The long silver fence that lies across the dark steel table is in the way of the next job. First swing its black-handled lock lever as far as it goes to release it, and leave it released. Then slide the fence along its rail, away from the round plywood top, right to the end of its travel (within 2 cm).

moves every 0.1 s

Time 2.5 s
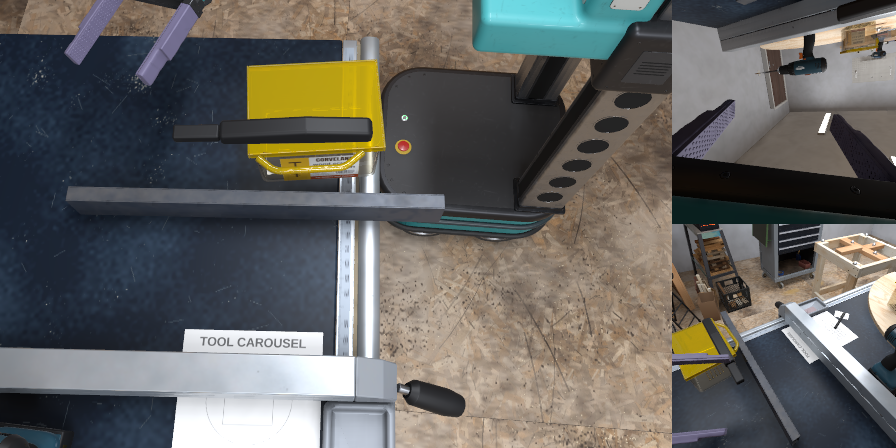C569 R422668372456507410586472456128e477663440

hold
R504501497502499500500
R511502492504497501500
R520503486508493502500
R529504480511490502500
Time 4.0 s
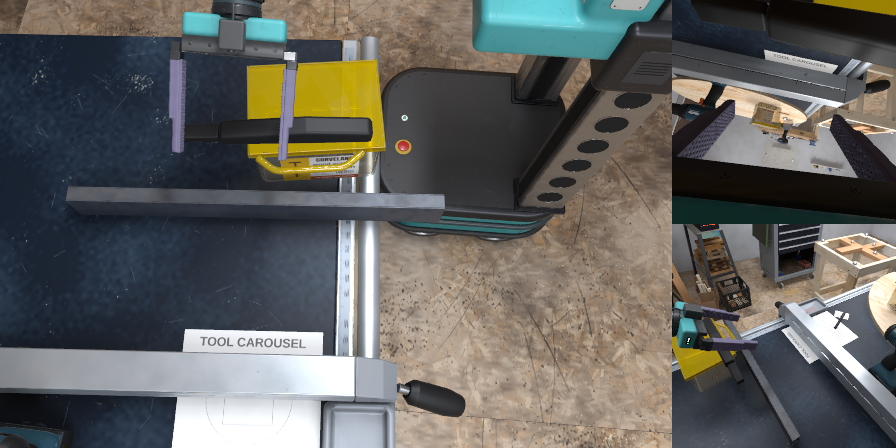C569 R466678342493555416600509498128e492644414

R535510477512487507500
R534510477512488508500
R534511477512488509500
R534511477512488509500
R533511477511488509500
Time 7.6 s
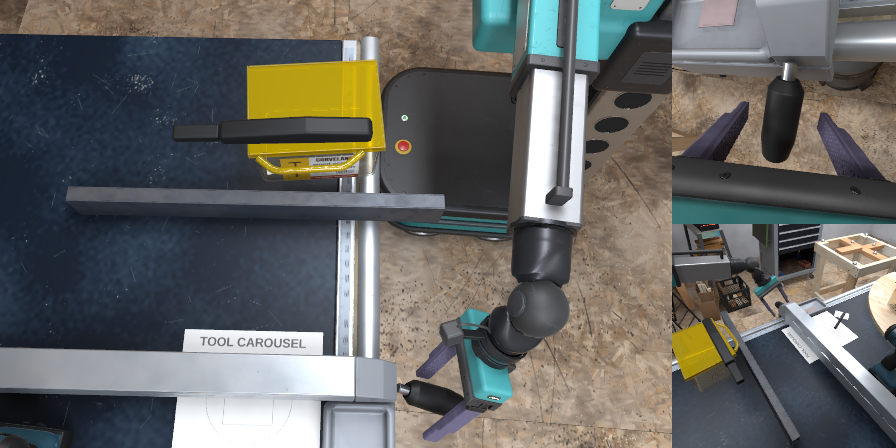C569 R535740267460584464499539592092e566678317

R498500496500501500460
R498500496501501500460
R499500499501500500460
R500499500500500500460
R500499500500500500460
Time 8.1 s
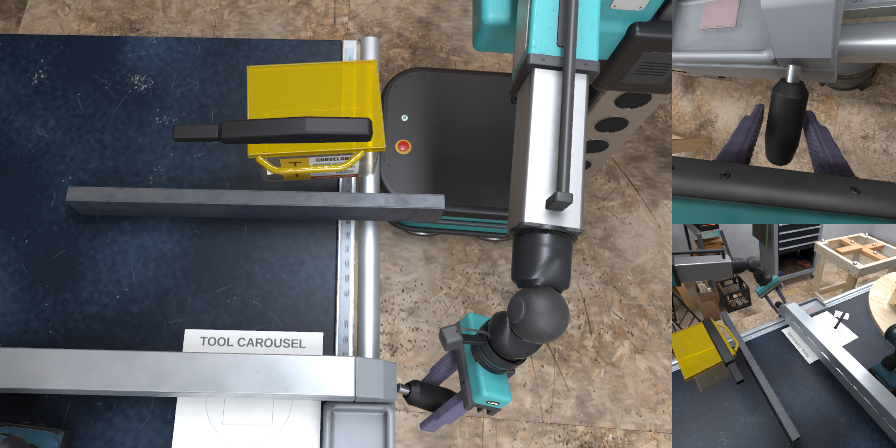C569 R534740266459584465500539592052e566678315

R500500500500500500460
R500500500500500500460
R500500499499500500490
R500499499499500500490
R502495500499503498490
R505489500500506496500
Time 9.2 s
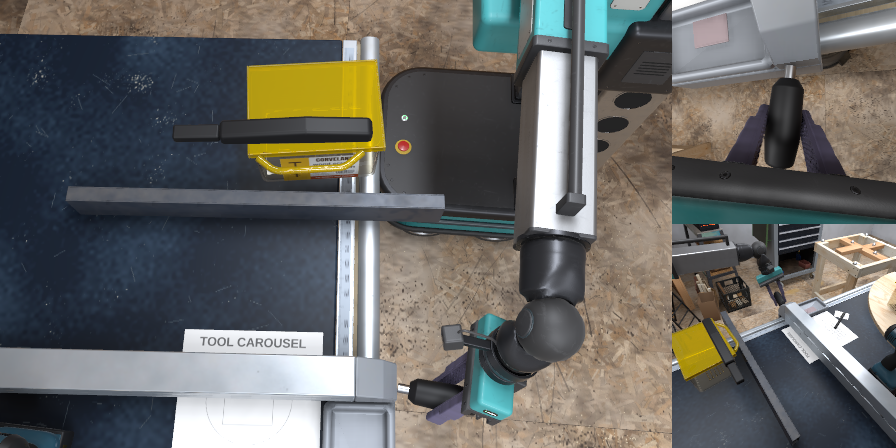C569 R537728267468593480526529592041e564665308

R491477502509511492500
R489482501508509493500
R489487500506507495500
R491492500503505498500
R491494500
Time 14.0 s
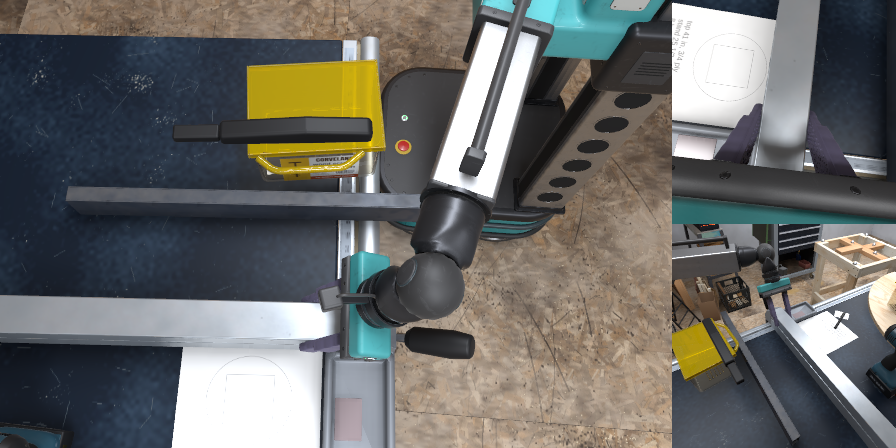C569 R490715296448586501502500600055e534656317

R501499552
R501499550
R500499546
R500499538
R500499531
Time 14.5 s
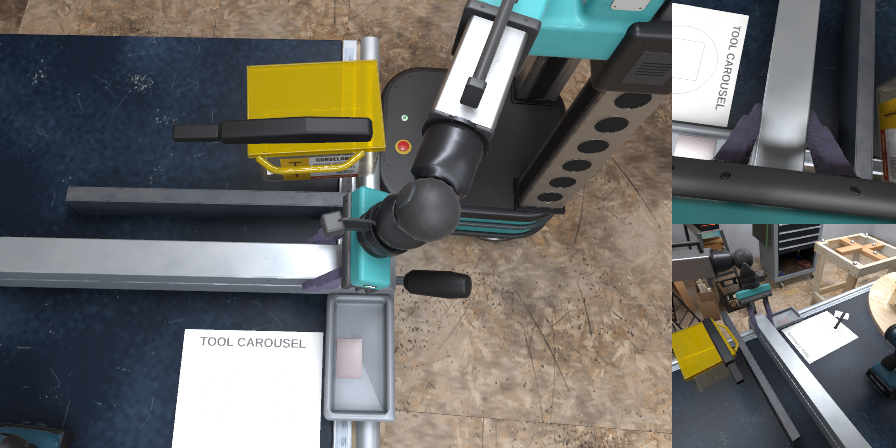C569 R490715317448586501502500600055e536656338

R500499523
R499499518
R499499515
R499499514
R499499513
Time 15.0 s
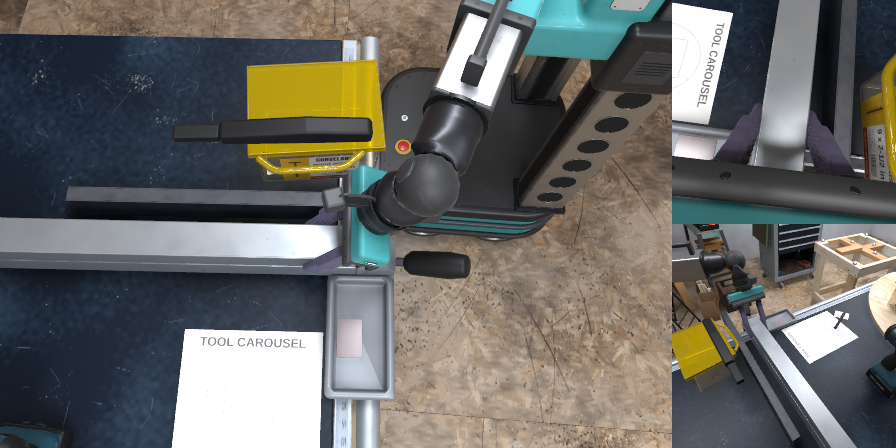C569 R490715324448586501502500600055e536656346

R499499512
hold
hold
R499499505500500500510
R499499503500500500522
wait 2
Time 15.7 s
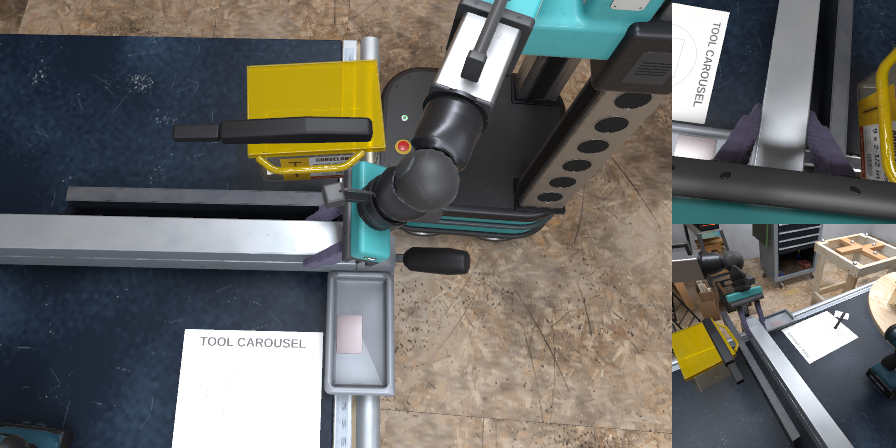C569 R490715325448585501502500600061e536656347

hold
R501499500
R504490500
R509479500500500499518
R515467499
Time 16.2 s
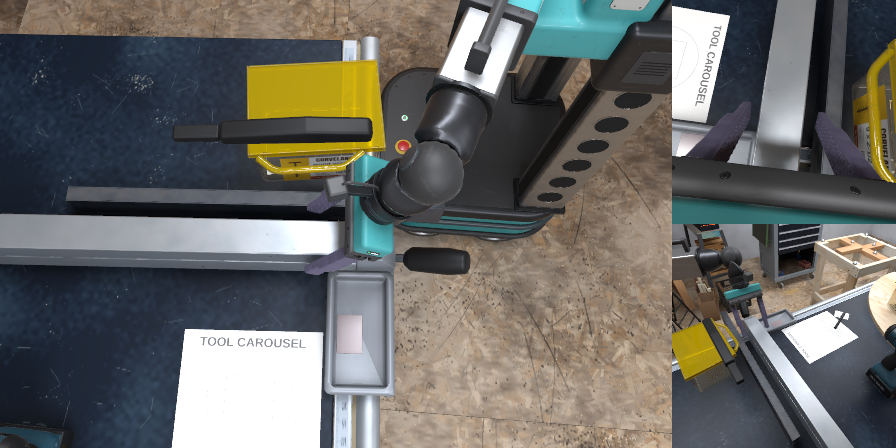C569 R492710326449586501502500600095e537652348

R520459499500500500517
R522456499
R521459500501500500515
R517468500
R511479500500500500500
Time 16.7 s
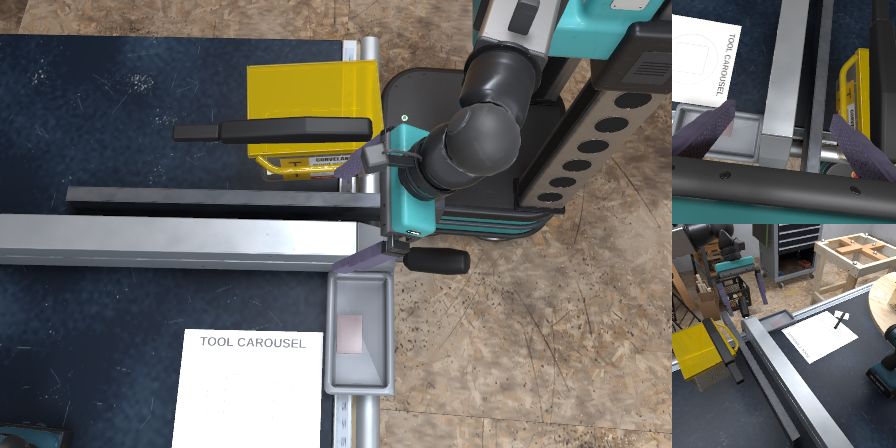C569 R502690325449586501502500600127e546635348

R505489500
hold
hold
R500500500
hold
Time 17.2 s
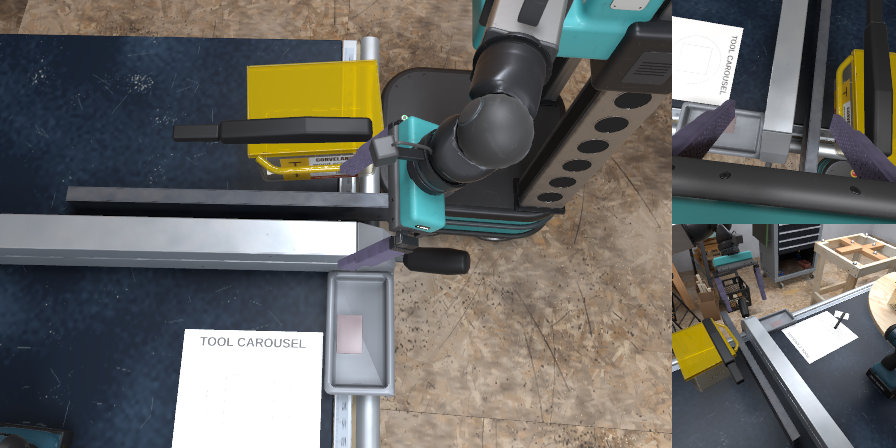C569 R504687325449586501502500600127e547633348

hold
hold
hold
hold
hold
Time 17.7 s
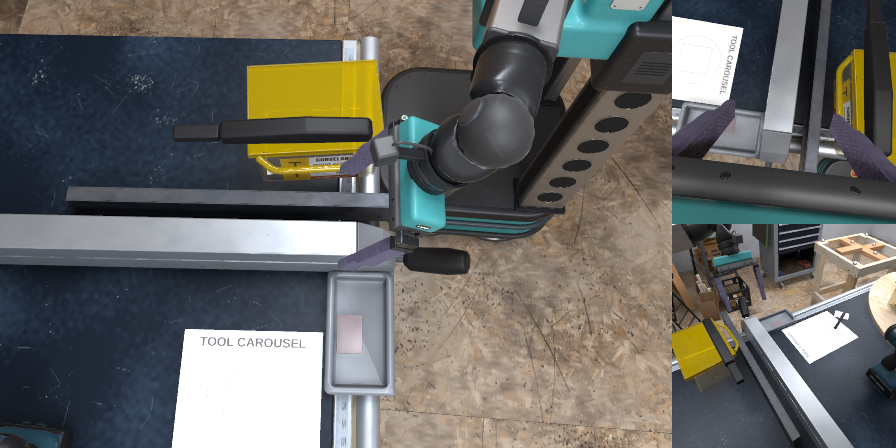C569 R504687325449586501502500600127e547633348

done
